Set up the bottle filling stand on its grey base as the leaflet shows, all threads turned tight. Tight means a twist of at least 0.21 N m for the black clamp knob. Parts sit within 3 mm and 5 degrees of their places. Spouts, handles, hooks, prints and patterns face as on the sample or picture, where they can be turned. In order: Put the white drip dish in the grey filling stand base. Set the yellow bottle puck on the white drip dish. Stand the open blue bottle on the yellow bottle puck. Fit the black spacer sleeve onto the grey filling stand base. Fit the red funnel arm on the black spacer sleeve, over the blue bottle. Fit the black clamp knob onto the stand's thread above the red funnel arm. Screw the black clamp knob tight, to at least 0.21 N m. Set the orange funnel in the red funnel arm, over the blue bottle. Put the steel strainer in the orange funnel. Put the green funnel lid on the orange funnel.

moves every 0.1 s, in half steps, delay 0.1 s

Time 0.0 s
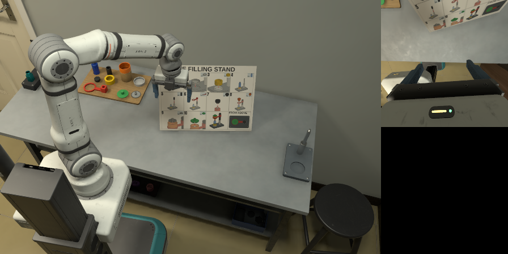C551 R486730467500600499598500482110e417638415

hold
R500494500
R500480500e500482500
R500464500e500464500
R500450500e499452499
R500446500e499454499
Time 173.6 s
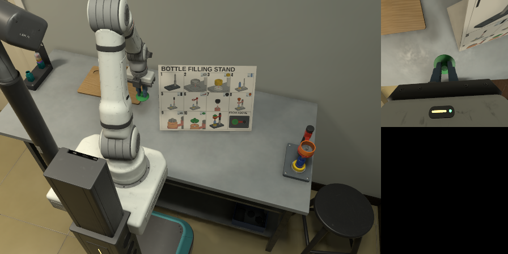C551 R455762500499600501596501472015e447628447

R630486446
R635494450
R636496452
R636496452
R636494452
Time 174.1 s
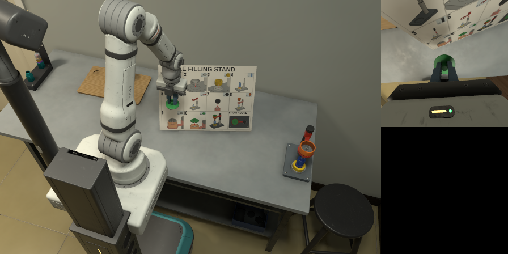C551 R487759486499600500596501472015e458626438

R636496452
R636496452
R636496452
R638496451
R638496451
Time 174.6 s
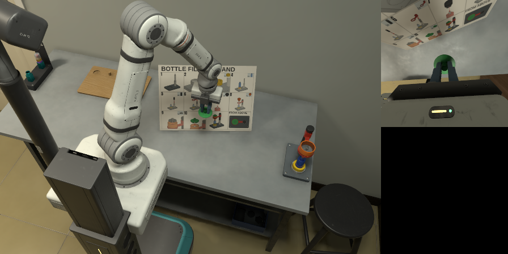C551 R520757474499600500596501471015e472628436

R638496451
R636496452
R636496452
R638496451
R637496449501500497500
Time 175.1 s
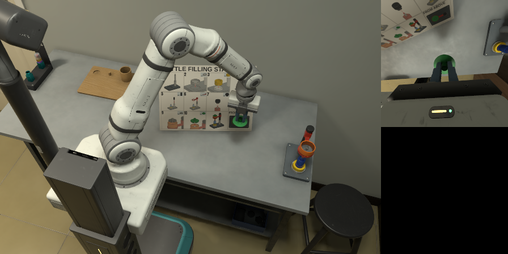C551 R554756461499600500596501471015e489635434

R635496450
R635496450
R636498452
R635498450
R629496452
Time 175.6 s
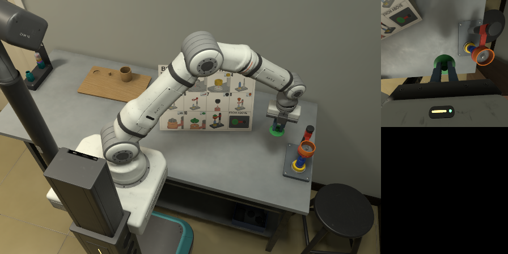C551 R588755449500600500596500471015e509647430

R621496455
R601504464
R578510472
R545518484
R520522494
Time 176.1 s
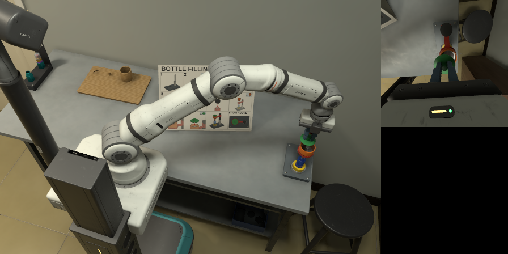C551 R613756439500600500596500471015e526665426

R506520498
R503512501
hold
hold
hold
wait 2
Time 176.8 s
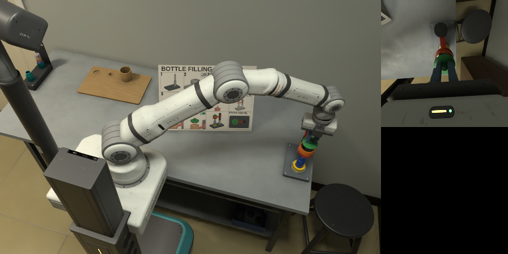C551 R615759439500600500596500471015e529668426

R498508501
R498514501
R498518501
R500514500
hold
hold
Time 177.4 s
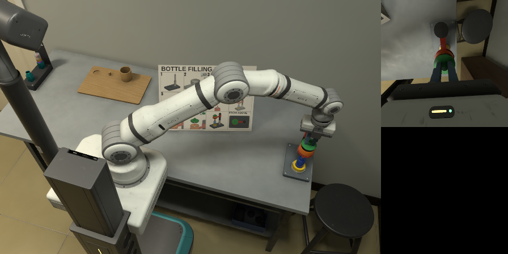C551 R615762439500600500596500471015e529669426

R499500498
hold
R500502500
R500504500
R500508500
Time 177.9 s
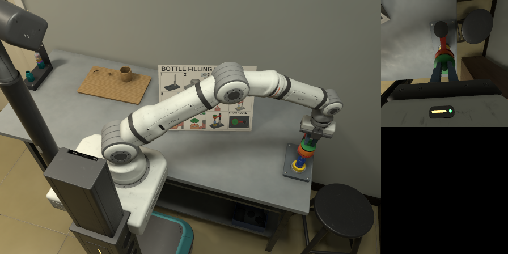C551 R615763439500600500596500471015e529669426

R500508500
R500510500
R500508500
R500508500
R500504500
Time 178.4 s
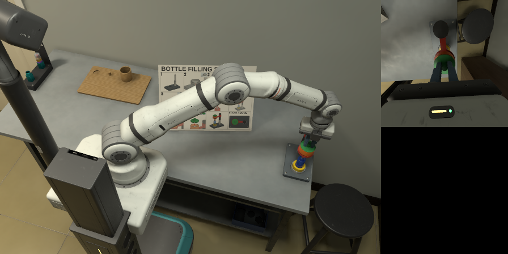C551 R615765439500600500596500471015e530670426

hold
hold
R500502500500500500511
hold
hold
hold
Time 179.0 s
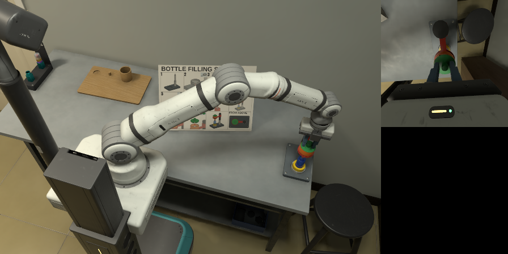C551 R615766439500600500596500471026e530671426

R500492500
R500478500
R499460498
R498448494
R496444483
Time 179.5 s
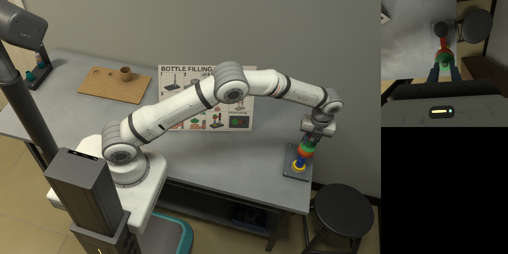C551 R614760439500600500596500471026e529669426

R492442470
R487446456
R484452448
R485464452
R489474466
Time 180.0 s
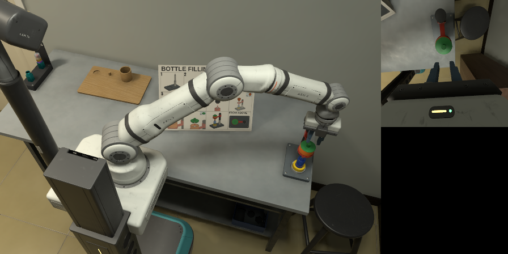C551 R612747429500600500596500471026e524661421

R494484480
hold
hold
hold
hold
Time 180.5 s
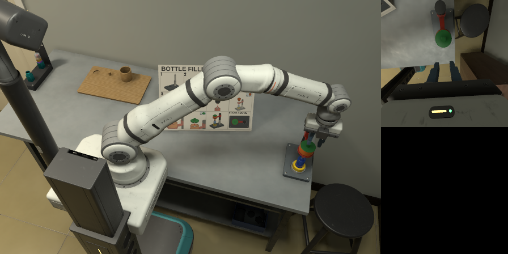C551 R611744426500600500596500471026e522658419

hold
hold
hold
hold
hold
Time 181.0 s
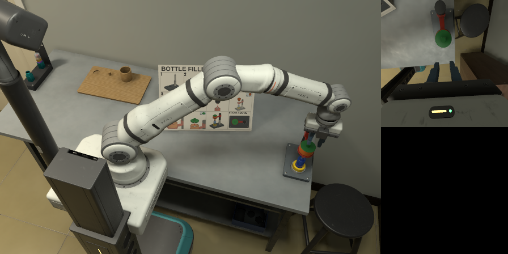C551 R611744426500600500596500471026e522658419

done
